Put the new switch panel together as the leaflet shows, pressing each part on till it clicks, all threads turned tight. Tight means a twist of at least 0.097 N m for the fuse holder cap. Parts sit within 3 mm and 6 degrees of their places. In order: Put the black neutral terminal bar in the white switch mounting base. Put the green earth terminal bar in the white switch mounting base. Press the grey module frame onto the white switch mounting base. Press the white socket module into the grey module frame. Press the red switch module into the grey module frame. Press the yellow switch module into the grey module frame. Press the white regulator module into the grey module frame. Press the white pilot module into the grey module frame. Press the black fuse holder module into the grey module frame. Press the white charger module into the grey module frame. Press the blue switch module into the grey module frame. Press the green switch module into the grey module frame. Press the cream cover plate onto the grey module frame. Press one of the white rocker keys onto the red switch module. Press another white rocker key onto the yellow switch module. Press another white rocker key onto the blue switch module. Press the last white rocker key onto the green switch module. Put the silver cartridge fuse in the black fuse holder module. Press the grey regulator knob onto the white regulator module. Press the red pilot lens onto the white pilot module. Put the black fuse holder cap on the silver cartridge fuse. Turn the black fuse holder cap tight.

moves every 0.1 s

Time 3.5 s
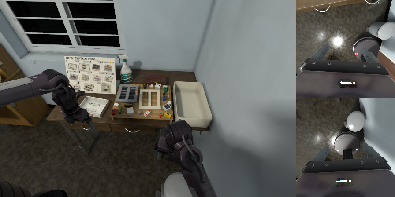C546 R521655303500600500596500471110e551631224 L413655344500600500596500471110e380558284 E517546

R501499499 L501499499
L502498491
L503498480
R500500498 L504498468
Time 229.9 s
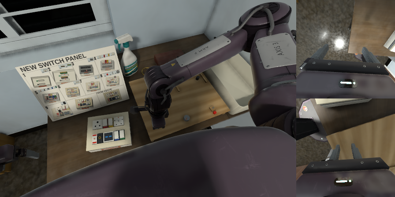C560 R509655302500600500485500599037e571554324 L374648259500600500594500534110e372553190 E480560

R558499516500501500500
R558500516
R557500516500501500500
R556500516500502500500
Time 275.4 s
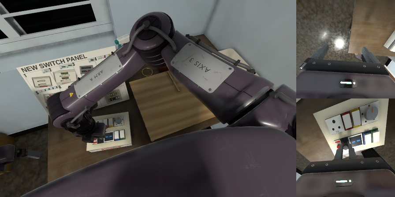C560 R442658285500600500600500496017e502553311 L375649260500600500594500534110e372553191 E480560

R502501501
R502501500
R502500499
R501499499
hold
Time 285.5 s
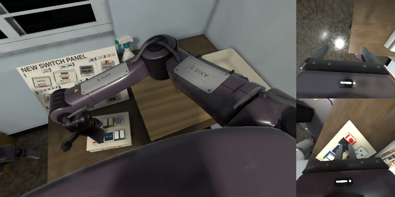C560 R442659286500600500419500559016e506566312 L375649259500600500594500534110e372553191 E480560

R501502499500550500500e500502499
R501502499500550501500e499502499
R500502499500549501500e499501499
R500502499500549501500e499500499
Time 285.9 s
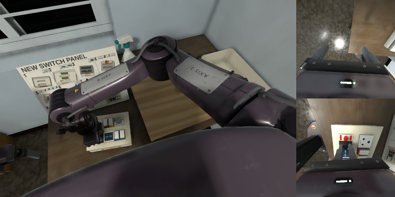C560 R442659286500600500481500598016e506567312 L375649259500600500594500534110e372553191 E480560

R500502499500548501500e498499499
R500502499500541501500
R501502499500531500500
R502502499499517500500
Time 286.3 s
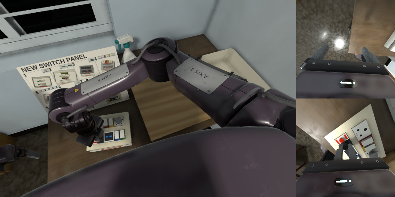C560 R442659286500600501534499594017e507568312 L375649259500600500594500534110e372553191 E480560

R502502499499506500500
hold
hold
R502500499500501500510e498495500
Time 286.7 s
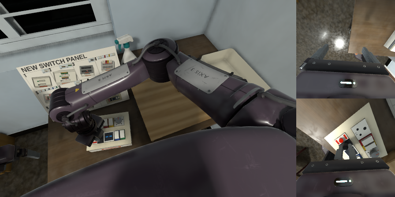C560 R442659286500600500536500593016e507568312 L375649259500600500594500534110e372553191 E480560

R502499499500501500507e497491500
hold
hold
hold
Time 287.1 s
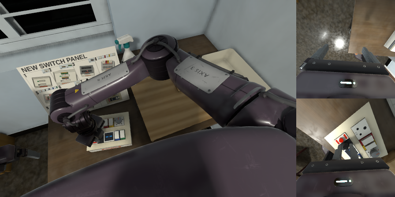C560 R443659285500600500537500593023e506566312 L375649259500600500594500534110e372553191 E480560

hold
R501499500
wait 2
R501489499500500500506e498489501
R502478500e497475503
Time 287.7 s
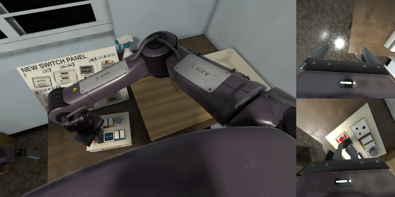C560 R443657285500600500537500593023e506564313 L375649259500600500594500534110e372553191 E480560

R506468501e500462505
R513462503e506456508
R525461508e520455513
R536464512e532460516
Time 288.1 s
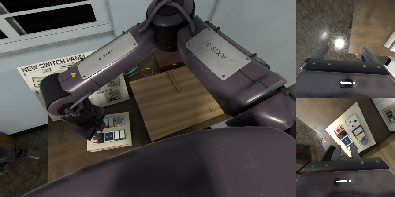C560 R450640288500600500537500593029e511546317 L375649259500600500594500534110e372552191 E480560

R543469515e539469516
R547474517e543469513
R549477517e547471510
R549478517e551479508
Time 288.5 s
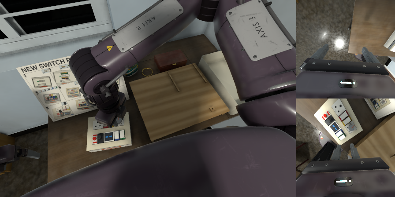C560 R470628296500600500537500593029e530532323 L375649259500600500594500534110e372553191 E480560

R549478517e554485505
R548478516e554487501
R543481514e548486496
R536484512e539481491
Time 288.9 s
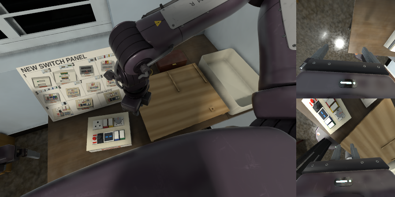C560 R490620302500600500537500593029e553525323 L375649259500600500594500534110e371553191 E480560

R527488509e530485491
R518491506e520493494
R510496503
R504499501500500500500
